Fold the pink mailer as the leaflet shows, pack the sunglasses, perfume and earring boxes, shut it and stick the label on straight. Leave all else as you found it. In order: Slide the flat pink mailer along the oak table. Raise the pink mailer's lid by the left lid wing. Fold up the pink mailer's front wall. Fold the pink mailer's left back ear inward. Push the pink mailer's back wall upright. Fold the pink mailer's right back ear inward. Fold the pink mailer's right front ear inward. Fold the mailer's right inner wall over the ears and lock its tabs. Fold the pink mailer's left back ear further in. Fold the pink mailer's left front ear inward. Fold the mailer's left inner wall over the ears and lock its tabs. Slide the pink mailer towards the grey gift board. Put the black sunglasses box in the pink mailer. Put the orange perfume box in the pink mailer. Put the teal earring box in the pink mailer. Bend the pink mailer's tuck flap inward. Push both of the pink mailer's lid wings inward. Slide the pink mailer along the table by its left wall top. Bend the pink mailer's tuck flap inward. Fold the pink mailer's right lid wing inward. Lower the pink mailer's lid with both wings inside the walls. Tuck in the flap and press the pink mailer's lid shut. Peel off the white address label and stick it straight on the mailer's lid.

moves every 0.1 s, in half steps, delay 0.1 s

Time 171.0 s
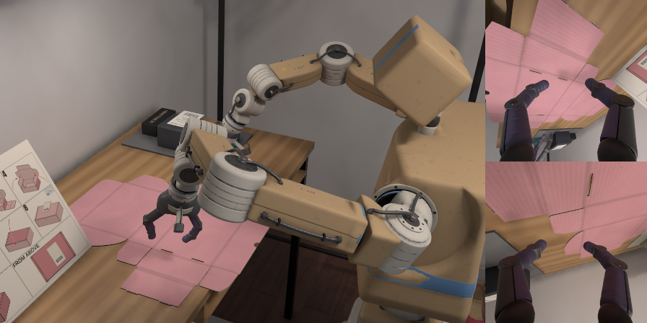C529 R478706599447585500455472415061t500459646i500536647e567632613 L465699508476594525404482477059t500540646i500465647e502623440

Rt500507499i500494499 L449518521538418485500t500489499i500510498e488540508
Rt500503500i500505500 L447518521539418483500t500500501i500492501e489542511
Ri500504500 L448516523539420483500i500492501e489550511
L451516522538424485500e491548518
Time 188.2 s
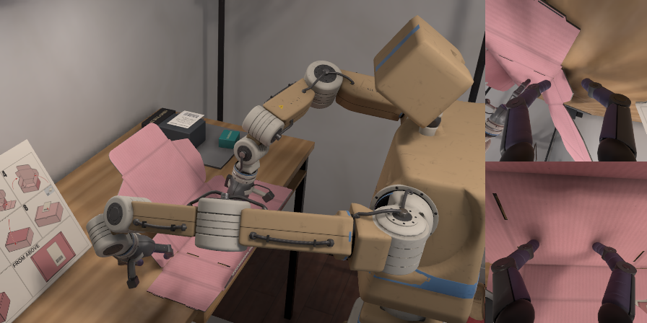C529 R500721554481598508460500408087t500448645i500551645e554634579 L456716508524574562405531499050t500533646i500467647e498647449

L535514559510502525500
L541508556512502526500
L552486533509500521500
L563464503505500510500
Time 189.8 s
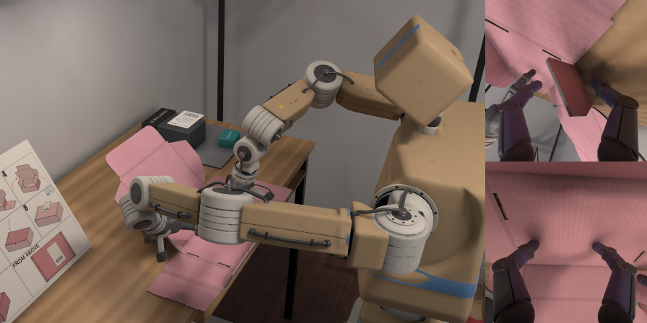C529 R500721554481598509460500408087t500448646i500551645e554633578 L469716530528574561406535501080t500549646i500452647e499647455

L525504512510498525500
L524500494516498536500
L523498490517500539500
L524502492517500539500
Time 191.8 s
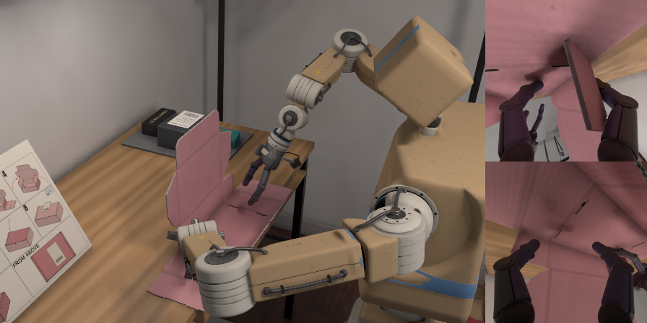C529 R514709579451585481527495404086t500449646i500551647e584628629 L479720531490560579402482502077t500548646i500455646e501658425

R534492612495424541500e657562592 Li500492501
R499508587496444533500e582550542 Lt500499500
R456526554497470518500 Li500491501
R436532527500488506500 Li500490501
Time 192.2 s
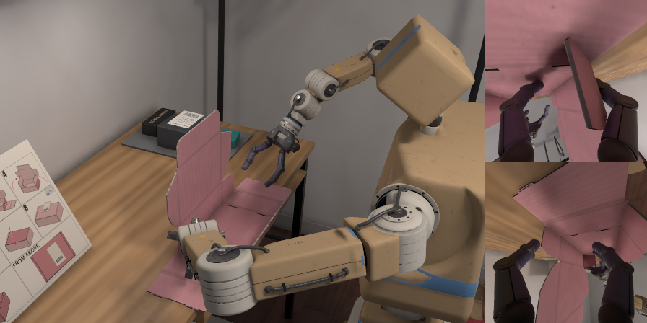C529 R514710597445572458564503423086t500449646i500551647e603638640 L479720531490561579402481502077t500548646i500455646e501658425

R443526510501496503500
R464516504 Li500489501
hold
hold
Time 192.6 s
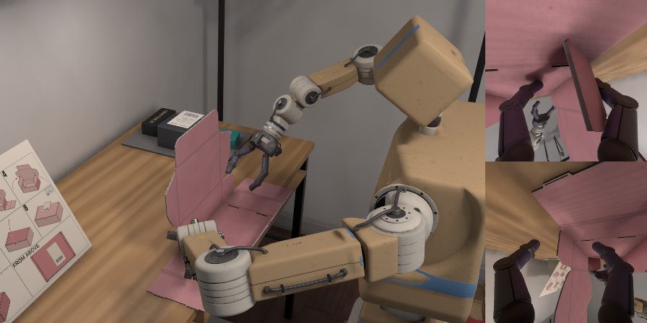C529 R506714599446572457565504424086t500449646i500551647e596641638 L479720531490561579402482502077t500548646i500454646e501658425

Li500488501
Lt500499500
Lt500499500i500487501
R500498500 Lt500500501
Lt500500501
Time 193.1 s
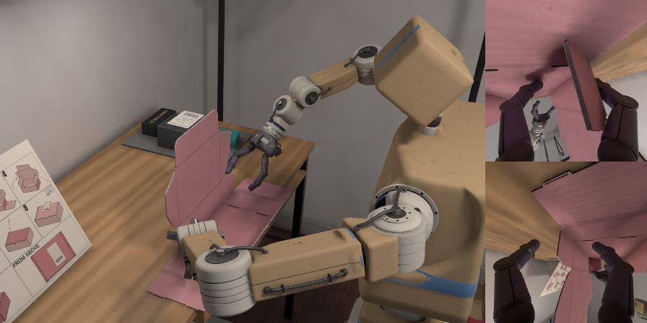C529 R506714599445572457565504424086t500449646i500551647e596641638 L478719531490560579402482502078t500548646i500454647e501658425

R500498500 Lt500499500i500486501
Lt500499500
Lt500499499
Li500486500
R500500494497500503500t500508500i500493500 Li500485500
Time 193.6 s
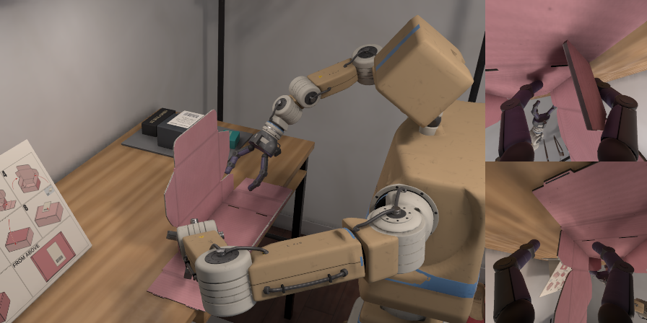C529 R505714599445572457565504424086t500449646i500551647e595641638 L478719531490560579402482502078t500549646i500454647e501658425

R492502476489500513500t500512500i500489500
R490504460483500521500i500489500 Li500484499
R500502455486500520500t500501500i500495500
R517500455495498513500t500492500
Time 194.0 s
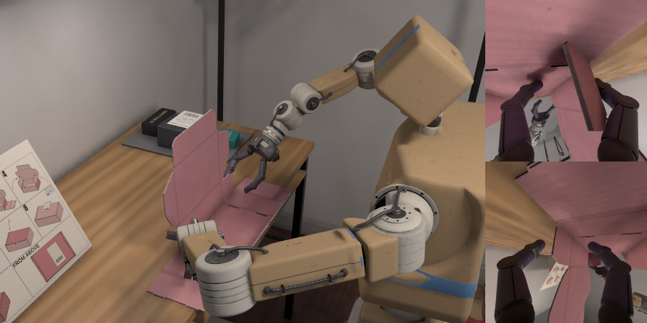C529 R504715593439563452565504424065t500459647i500541647e597647639 L478719531490560579402482502079t500549646i500453647e501658425

R535498458506496502500t500500499i500498500 Li500484499
R545494455515494493500t500509499i500488499
R541492443524494483500t500521497i500474495e468456483 Li500484499e499508508
R527492429531494480500t500525495i500466490e433442464
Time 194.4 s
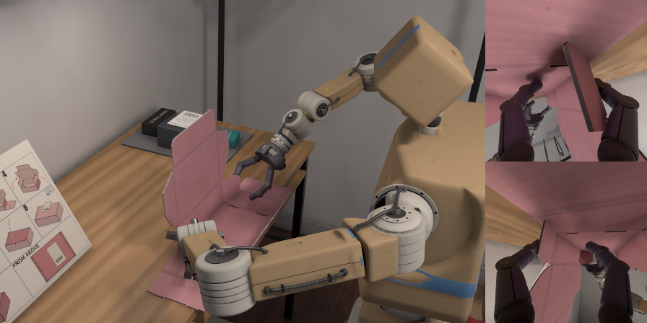C529 R511715583440566454567509426059t500460646i500535647e597643638 L478719531490560579402481502079t500549646i500453647e501658425

R507492419540498474500t500497501i500509501e392426429 Li500483499
R487492422544502474500t500487502e370424392
R466494431541508477500t500482503e374436370
R453496444535512481500t500489501e395454366 Lt500499501
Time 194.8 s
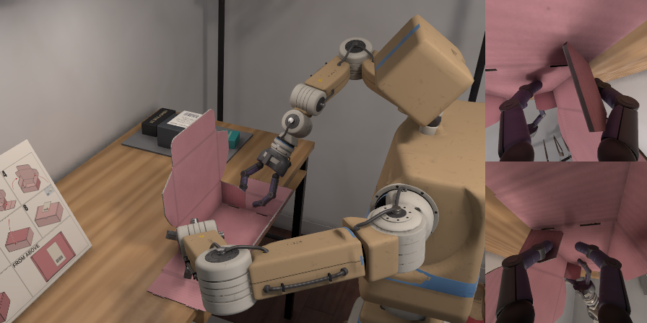C529 R511714568454585474569517430054t500462646i500533647e574629620 L478719531490560579402481502080t500549646i500452647e501657425

R449498459529516485500
R450498474523516491500t500496500 Li500483499
R453498484517516494500t500499500
R469494490510510495500t500501499
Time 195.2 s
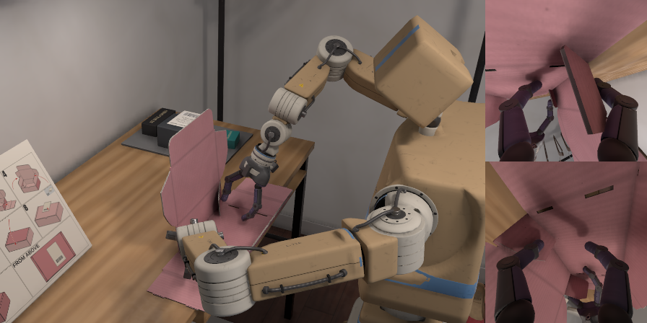C529 R500715561461592496563524426067t500455647i500539647e560626598 L478719531490560579402481501081t500549647i500452647e501657425

R505480491499500502500t500501499 Lt500498500
R536460490493494506500t500501500 Li500495500
R553440484497496501500t500501500 Lt500494499i500506500
R565426480502502494500t500502500 Lt500491499i500513500
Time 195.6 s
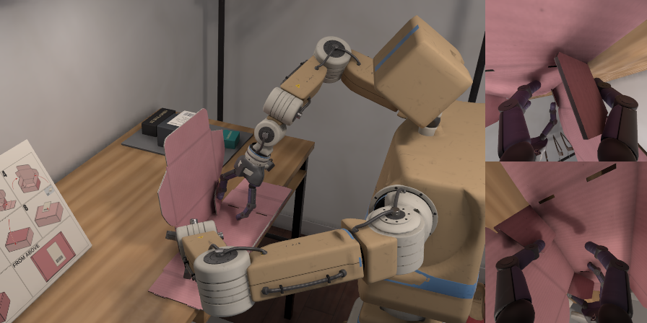C529 R501711559460592497563524426065t500457646i500539647e562623599 L478719531490560579402482501082t500549647i500450647e501657425

R589434487499510485500t500502500e530442501 Lt500492500
R613454502494514476500t500502500e538454523 Li500508501
R628472517488514470500e545474551 Lt500498500i500505500
R634486525482512468500e550492571 Lt500499500i500503501
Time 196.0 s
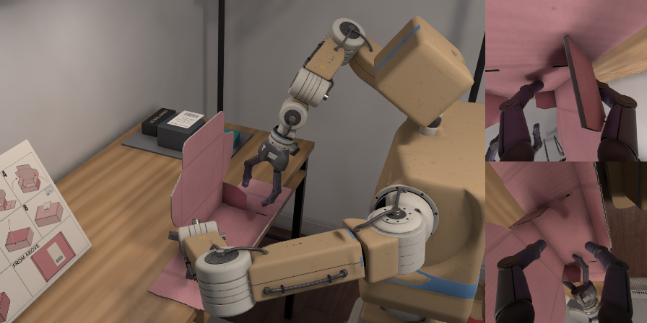C529 R519698557468595497560518422063t500460646i500539647e568612601 L479720531490560579402482502072t500544646i500455646e501658425

R634496525482510469500e554502576 Li500502501
R626510523483510472500e548514570 Lt500500501i500502501
R591546513489506479500 Li500501501
R551574507492504486500
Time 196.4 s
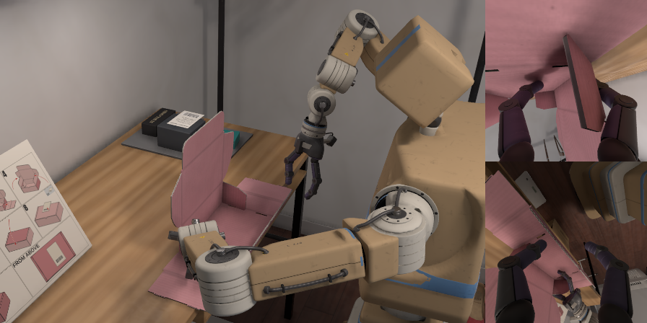C529 R546698561486598488555498417062t500460646i500539647e579611615 L479720531490560579402482502073t500545646i500455645e501658425

R509570510 Lt500500499i500500501
R480544520500500500500
R460516526503500503500
R445496526504500506500 Lt500499500
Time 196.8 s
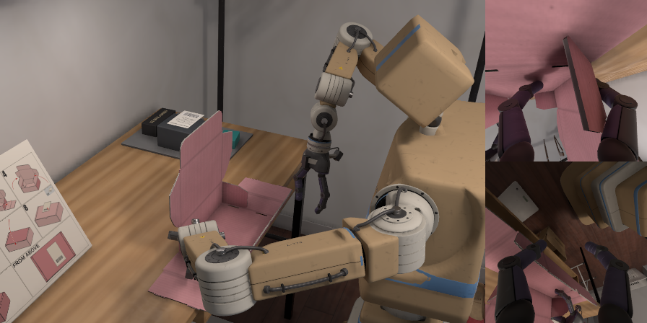C529 R550711564491598485553492416062t500460646i500539647e577621620 L479720531490560579402482502075t500546646i500455645e501658425

R430486516504500506500
R420488502505504508500e474492467
R417496483505510508500
R422502464506516507500 Lt500499500
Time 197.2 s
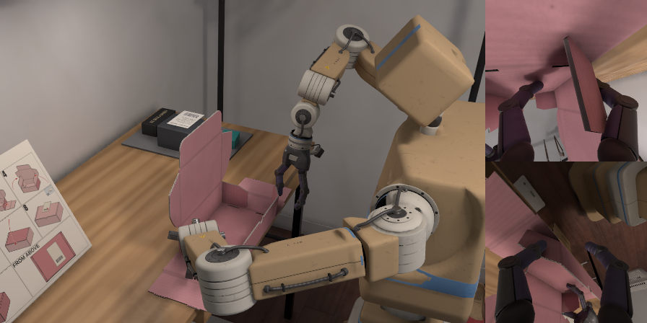C529 R533710567486598489552497415062t500461646i500539647e572621614 L479720531490560579402482502075t500547646i500455645e501658425

R440504443509522504500 Li500499501
R458504426510528502500
R477502427504540500500
R489500440501550498500
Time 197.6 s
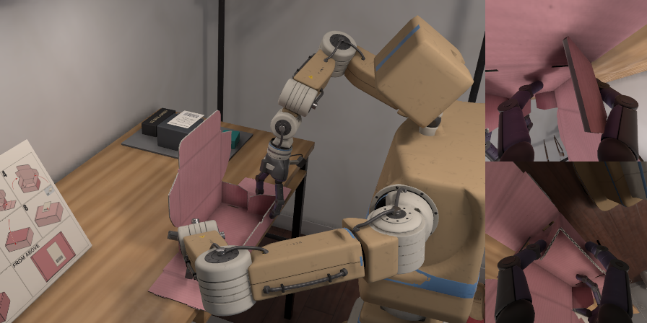C529 R521711555484599497536503407064t500460646i500540647e561623596 L479720531490560579402482502076t500547646i500454645e501658425

R496498454498554499500
R502498467496548499500e488502459
R504498474496542499500t500502500i500499499e494494466
R504494484498528499500e499486474
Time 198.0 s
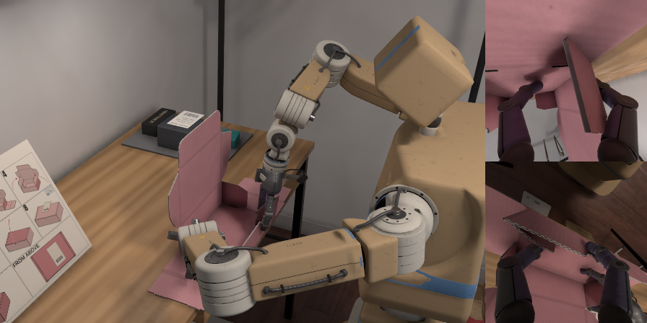C529 R520711547486599501504502400064t500459646i500540647e558623588 L479720531490560579402482502076t500547646i500454645e501658425

R501476503499498502500e509476499
R501456524501470503500
R503442542501460503500i500499500
R509442561503460503500
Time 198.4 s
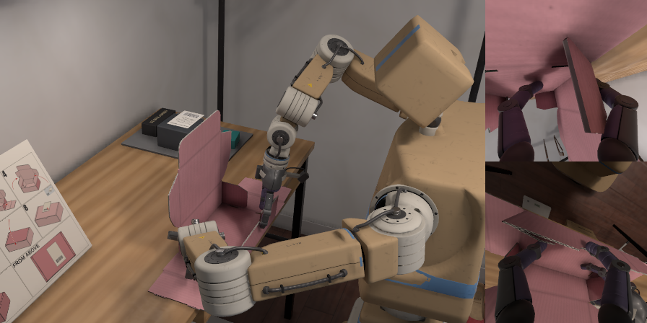C529 R520705547485599501506502400062t500461646i500540646e561616589 L479720531490560579402482502076t500547646i500454645e501658425

R525456591507464505500
R539478616508468507500t500499500
R548496627509468510500e573490607
R551504631513464511500
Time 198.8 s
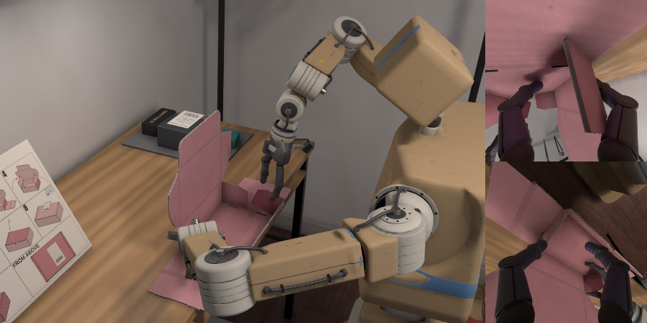C529 R525698568480598500531507405061t500461646i500539646e574611609 L479720531490560579402482502076t500547646i500454645e501658425

R556506635513460511500
R553516625512464513500
R545544601511472517500
R537568572509482516500
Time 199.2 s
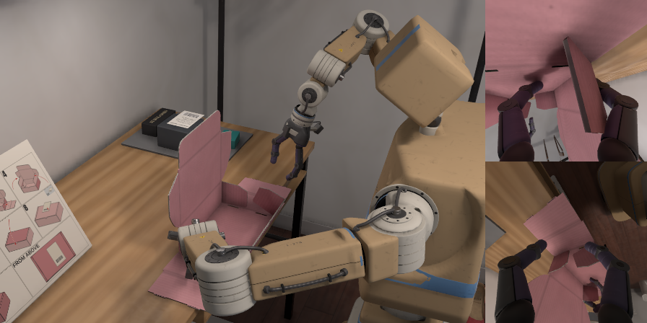C529 R536701595469595502554519418062t500460646i500539646e595618631 L479720531490560579402482502075t500547646i500455645e501658425

R527574542505492515500
R518562520503498514500
R509532505
R504510500
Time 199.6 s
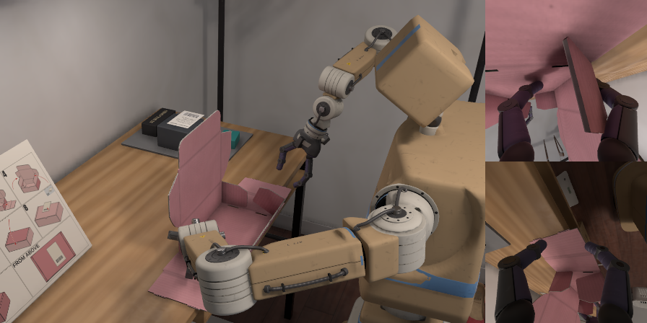C529 R541715603460592503556527422062t500460646i500539646e601629638 L479720531490560579402482502075t500547646i500455645e501658425

R501498498
hold
R500504500502502505500
R502524501506506517500
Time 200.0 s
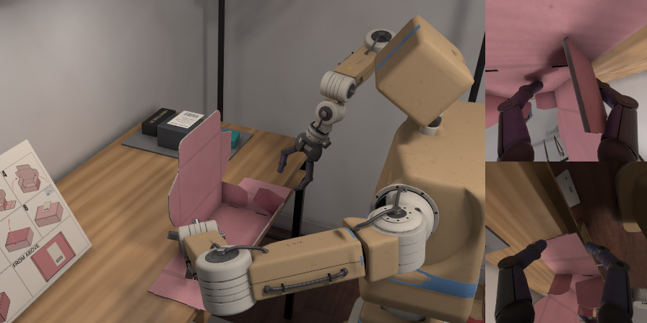C529 R541716603459591503556528422062t500460646i500539646e601630638 L479720531490560579402482502076t500547646i500455645e501658425

R501536503511510528500
R488534508511510528500
R478518513507506520500
R476492512501502509500
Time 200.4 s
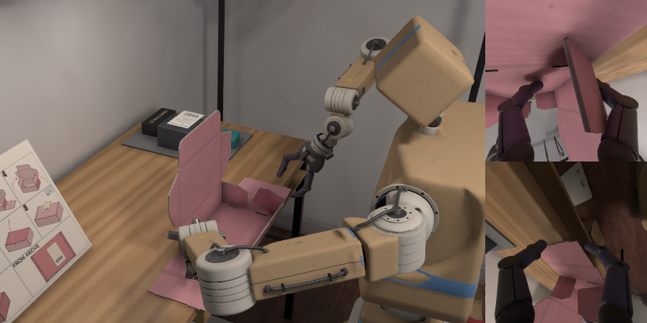C529 R539723605445583512546541421062t500460646i500539646e600638639 L479720531490560579402482502076t500547646i500455645e501658425

R479468509496500499500
R487446501492498493500
R490434494490496492500
R487426482489492489500e508446490
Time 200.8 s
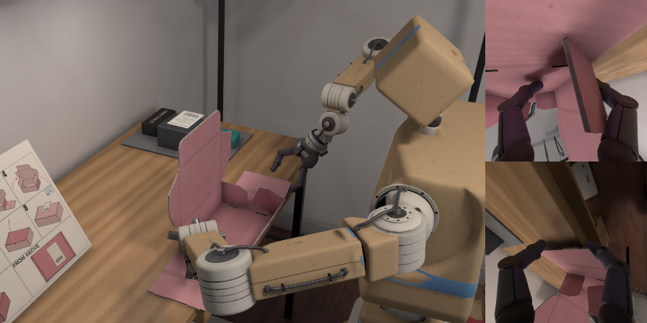C529 R535717606445583510546539420063t500460646i500539646e602634639 L479720531490560579402482502076t500547646i500455645e501658425

R483422472488490487500i500499501
R477424459489484485500
R471430448489478483500
R464442437489472483500
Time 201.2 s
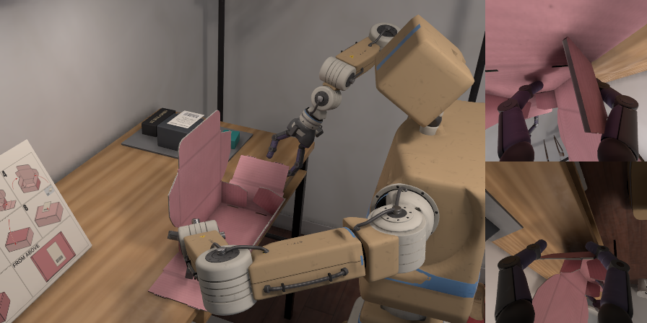C529 R531700599454589497557527422063t500460646i500540647e600622635 L479720531490560579402482502076t500547646i500455645e501658425

R461454429487468482500i500498500
R461466427485466484500
R461476427484464485500i500498499
R463486430481464488500e444498461
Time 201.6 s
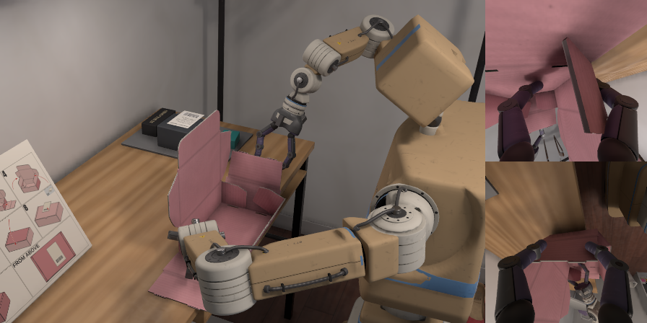C529 R523692585468592479576512436062t500460646i500539647e589618627 L479720531490560579402482502076t500547646i500455645e501658425

R473494432481464495500
R500504438482464508500i500501500
R529514447486464520500
R546520453487466529500i500502500
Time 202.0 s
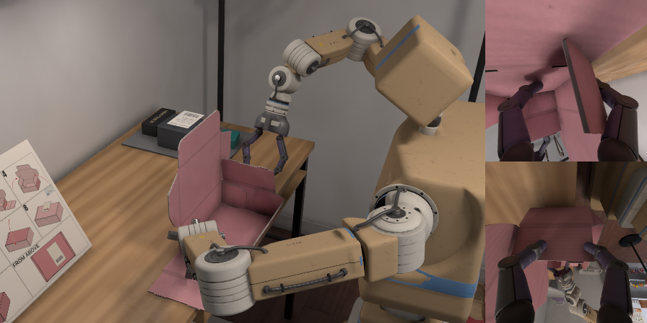C529 R520692570476589461591506458060t500460646i500537646e585621626 L479720531490560579402482502076t500547646i500454645e501658425

R547522460487472534500i500502500
R540524468488478538500t500502500
R532524472488482543500
R528524477490484543500
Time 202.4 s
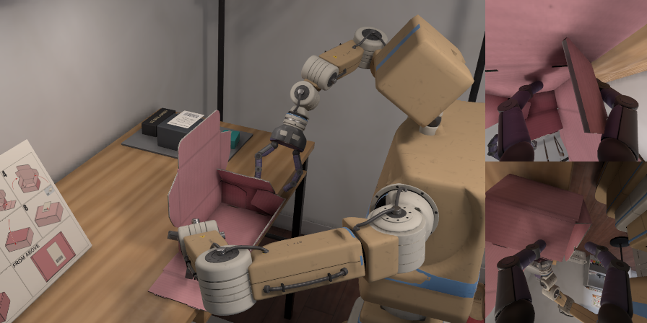C529 R528697562463577448593528475063t500459646i500539646e595632636 L479720531490560579402482502076t500547646i500455645e501658425

R520526482492486544500t500503500
R507528488496484544500
R493526497500480539500t500503500e522548510
R477520509500468523500t500503500
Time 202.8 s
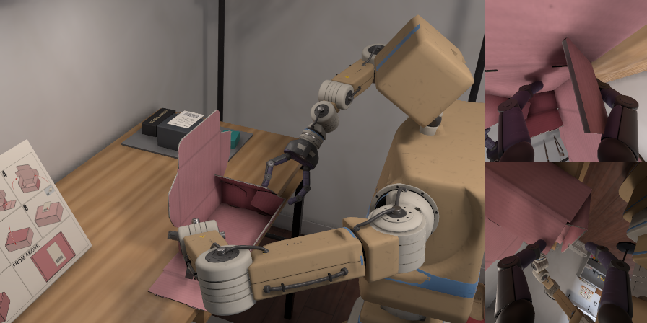C529 R530701559447560440582555484063t500459646i500539646e603644641 L479720531490560579402482502076t500547646i500455645e501658425

R466516517500458506500t500503500
R457518518503458493500
R458522514511464487500t500501500
R479518505527478485500
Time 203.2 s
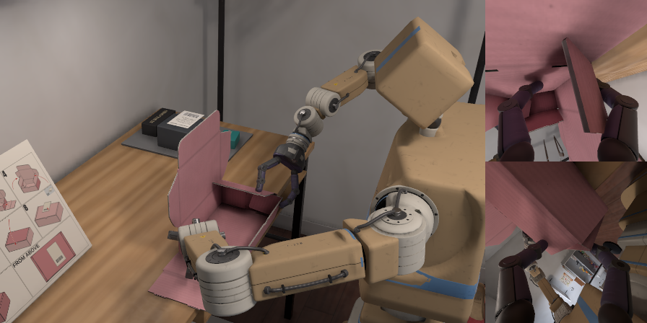C529 R524705562464559428581558507061t500462646i500540646e594644637 L479720531490560579402482502076t500547646i500455645e500658425

R496510499542486486500t500499500
R505502498549488491500i500498500
R508496501548486493500
R510492502548484493500
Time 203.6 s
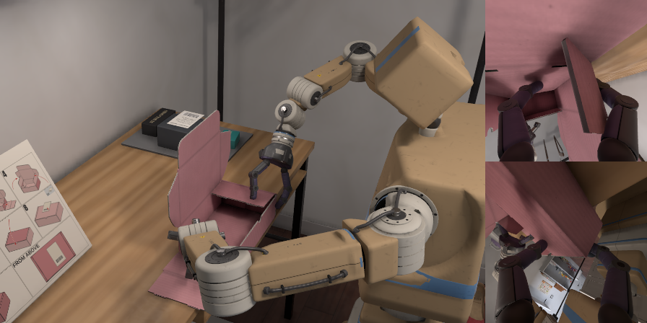C529 R523708562477579444583547531063t500460646i500540646e583632629 L479720531490560579402482502076t500547646i500454645e500658425

R507492503545480494500t500501500i500498501
R498494506538474495500
R491496507533466498500i500498500
R488496508530462499500
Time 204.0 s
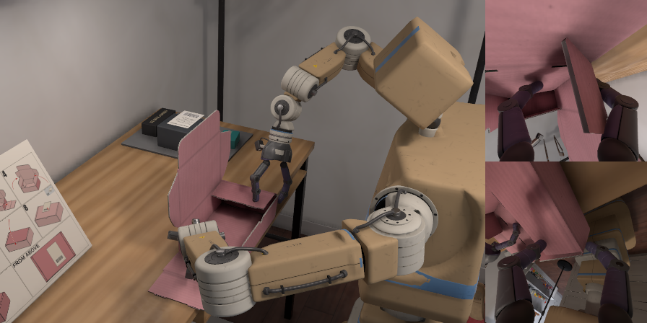C529 R524707563486592464578533553063t500460646i500540647e576623619 L479720531490560579402482502076t500547646i500455645e500658425

R490494509530462501500e467462434
R491496507528466500500t500501500i500501500
R493496506523470500500
R497498503513484501500
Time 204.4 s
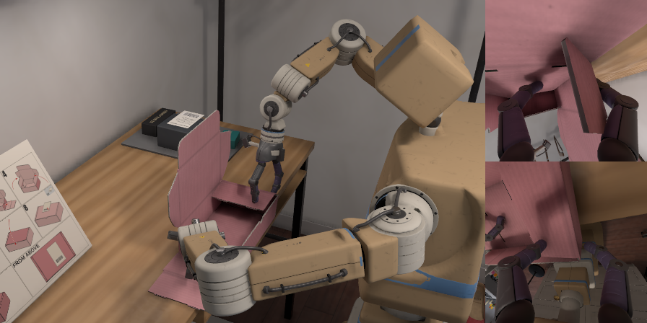C529 R521706566493598482560518578061t500460646i500538647e570615606 L479720531490560579402482502076t500547646i500454645e501658425

hold
hold
R483514504519480501500t500505500i500495500
R464528510533464502500
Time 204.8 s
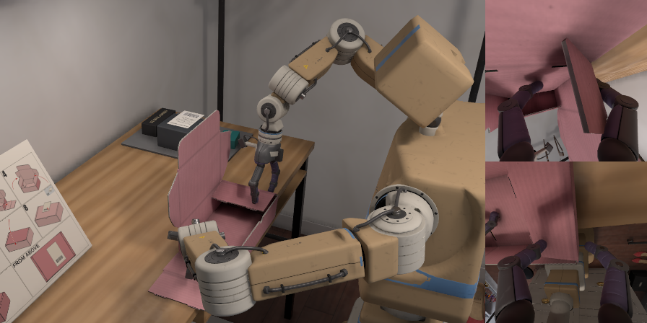C529 R521706566494599487554514583062t500460646i500539647e568614603 L479720531490560579402482502076t500547646i500455645e501658425

R462532509529474507500t500505500i500495500
R470530512517490513500t500505500i500495500
R477526515513498518500t500499500i500495500
R479524516516500521500t500499500i500495500
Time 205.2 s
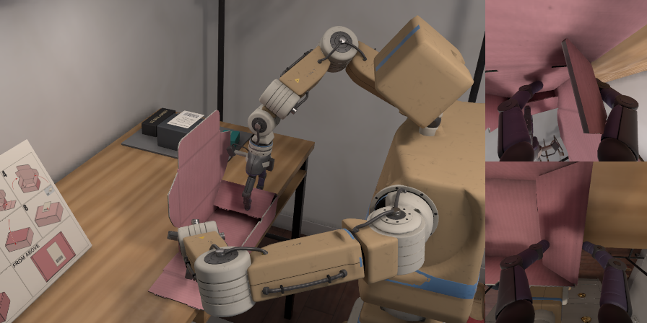C529 R513712568491600504539500592052t500465646i500533647e562616591 L479720531490560579402482502076t500547646i500454645e501658425

R480522514517500524500i500494500
R479522516519500524500i500494500
R481516516519500524500t500501500i500494500
R481512516518500526500t500501500i500494500e488524493
